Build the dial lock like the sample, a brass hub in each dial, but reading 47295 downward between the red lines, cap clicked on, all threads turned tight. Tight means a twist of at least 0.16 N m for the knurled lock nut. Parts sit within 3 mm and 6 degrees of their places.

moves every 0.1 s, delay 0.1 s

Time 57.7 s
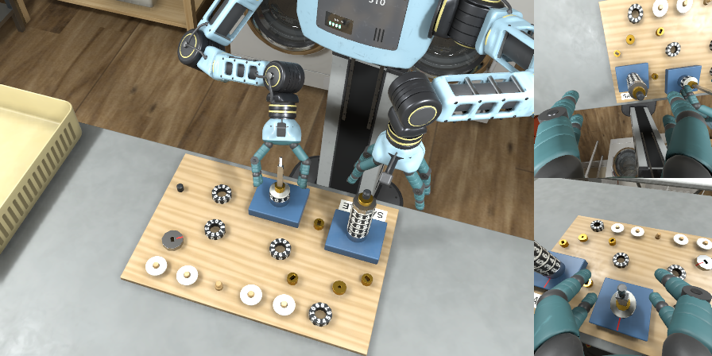C552 R508740433497569427400500505083t519450631i519550631m481547631r481453631e459731523 L558708408500600500409500542112t519566631i519434631m481434631r481566631e630664432

R466465470504520499500e509481460
R454482471504519499500
R447506479503516499500
R446526487503514499500
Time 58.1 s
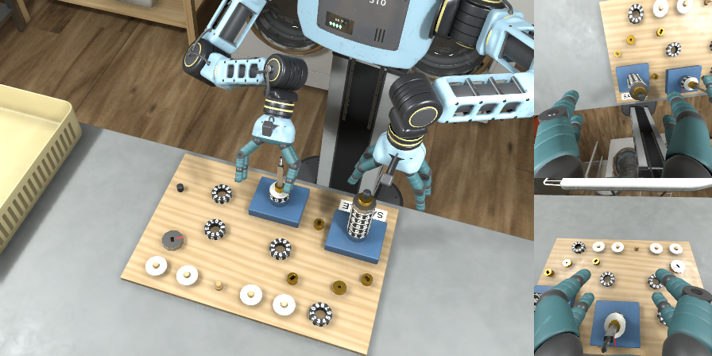C552 R498728423482572434404500527084t519450631i519550631m481550631r481450631e464726509 L559708408500600500409500542112t519566631i519434631m481434631r481566631e630664432

R449542493502512500500
R455550495501511500500e492508520
R461552495501508500500
R468548495501506500500
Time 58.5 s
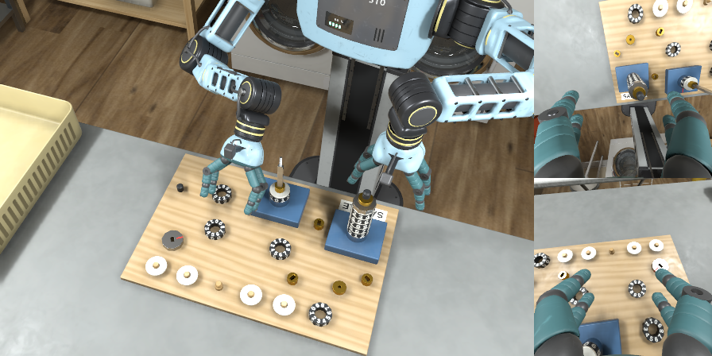C552 R481740418473575440409500542084t519450631i519550631m481550631r481450631e461727513 L558708408500600500409500542112t519566631i519434631m481434631r481566631e630664432

R477538496
R486528498500502500500
R493519500
R498512501
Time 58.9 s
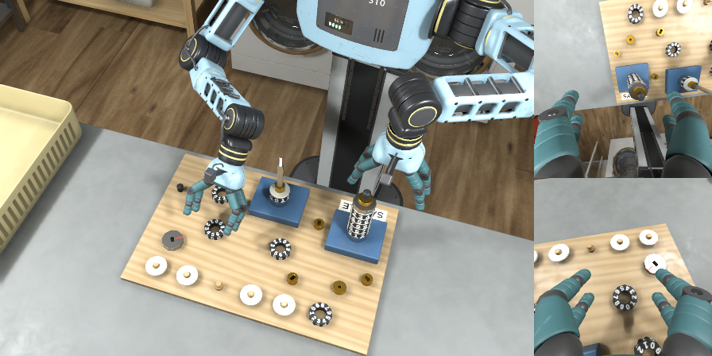C552 R471754416470576442412500547084t519450631i519550631m481550631r481450631e461730517 L558708408500600500409500542112t519566631i519434631m481434631r481566631e630664432

R500508501
R500506502
R500505501
R500503501
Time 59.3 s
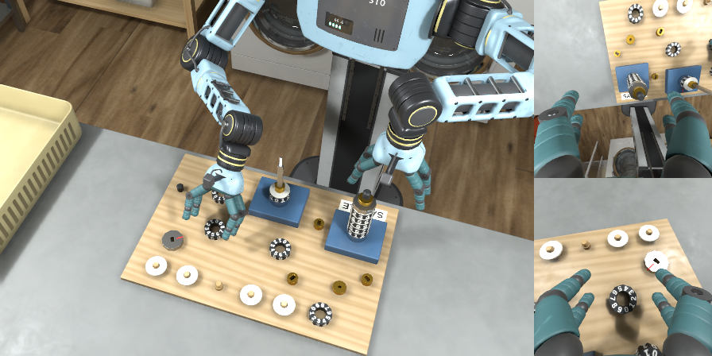C552 R471758416469576442412500547084t519450631i519550631m481550631r481450631e461731518 L559708408500600500409500542112t519566631i519434631m481434631r481566631e630664432

hold
hold
hold
R500505501500501500500t500511500i500488500m500488500r500512500
R500510501500502500500
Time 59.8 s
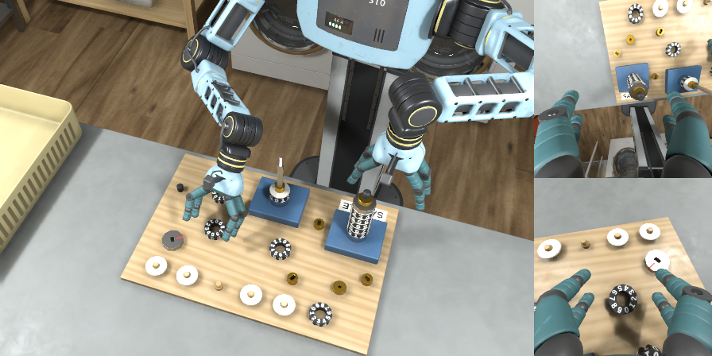C552 R471758416469576442412500547084t519450631i519550631m481550631r481450631e461731518 L558708408500600500409500542112t519566631i519434631m481434631r481566631e630664432

R500514501t500511500i500488500m500488500r500512500
R501514501t500511500i500488500m500488500r500512500
R501510501t500511500i500488500m500488500r500512500
Rt500511500i500488500m500489500r500512500
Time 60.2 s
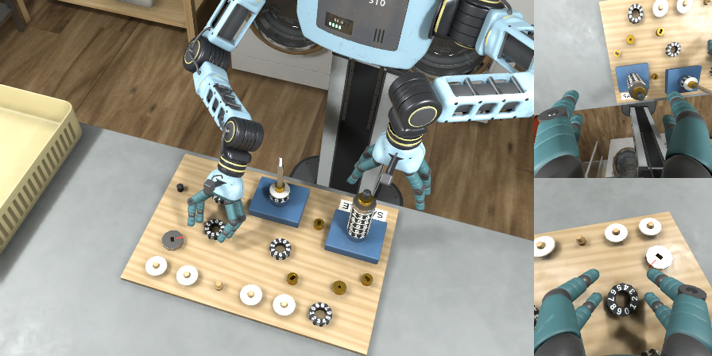C552 R471763416468576443413500548058t519463632i519538631m481537631r481463631e462732519 L558708408500600500409500542112t519566631i519434631m481434631r481566631e630664432

Rt500508498i500487498m500487498r500513498
Rt500519494i500471490m500471490r500529490
Rt500527489i500460480m500457479r500542479
Rt500518493i500473487m500463484r500536484
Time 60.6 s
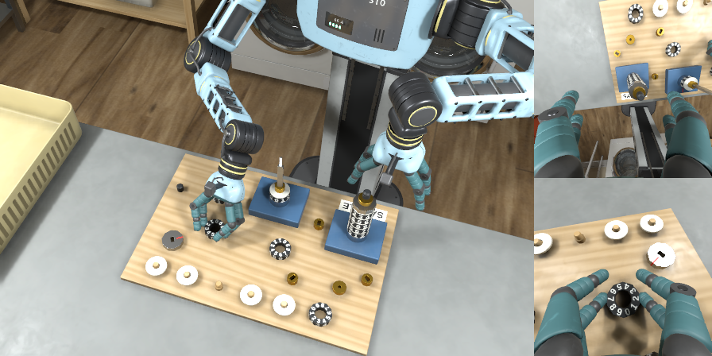C552 R471764416468576443413500548027t519477630i519520629m481529631r481472631e463732519 L558708408500600500409500542112t519566631i519434631m481434631r481566631e630664432

Rt500487505i500519507m500497501r500503501
R500498501
R500494501t500486505m500496500e497496498
R500488502i500511503r500506499e496495497
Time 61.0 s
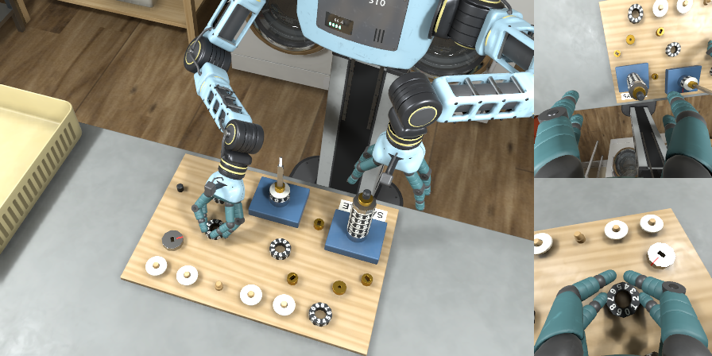C552 R471764416468576443412500548018t519480630i519514628m481529632r481471632e463732519 L559708408500600500409500542112t519566631i519434631m481434631r481566631e630664432

R503479503499498500500m500493499e494493497
R507469504500495500500r500507499
R514457507500491500500m500492499r500508499
R521447511500488500500r500509498
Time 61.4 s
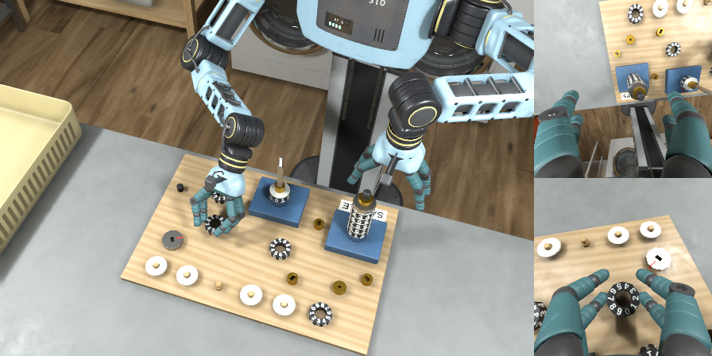C552 R472758416470575442411500547034t519475631i519525631m481529632r481471632e461730518 L558708408500600500409500542112t519566631i519434631m481434631r481566631e630664432

R527442514500486500500m500491498e491487493
R530440515500485500500m500490498r500510498e492486489
R533441516500485500500r500510498e494485486
R536442518500484500500m500489498r500511498e497485483
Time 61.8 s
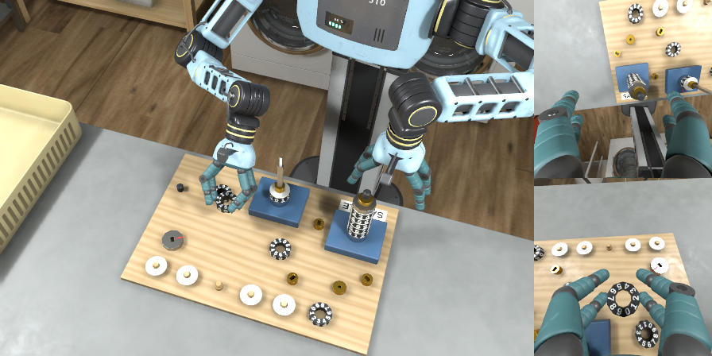C552 R480739420479575438405500532034t519475631i519525631m481529632r481471632e458726517 L558708408500600500409500542112t519566631i519434631m481434631r481566631e630664432

R540445520500484500500m500488497r500511497
R543451522500484500500r500512497
R547464523500484500500m500487497
R547480524500485500500m500487497r500513497
